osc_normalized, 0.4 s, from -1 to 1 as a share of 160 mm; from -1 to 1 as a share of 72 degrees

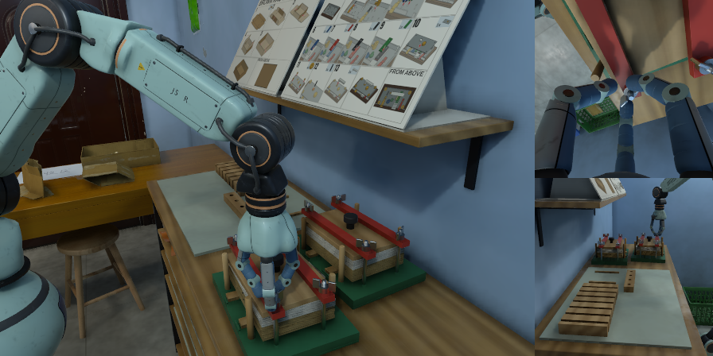R 277 -485 126, -1 0 -100, 27 -96 0, 21, tips 0 -17 146, 17 2 145, -16 14 148. Base. Camera -61 -865 513, 63 69 -35, 73 -68 -4

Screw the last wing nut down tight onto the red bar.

[-0.007, -0.007, 0.001, -0.002, -0.003, 0.132, 0.43, 0.000, -0.025, 0.002, 0.028, 0.046, -0.010, -0.024, -0.004, -0.007, 0.000, 0.000, 0.000]
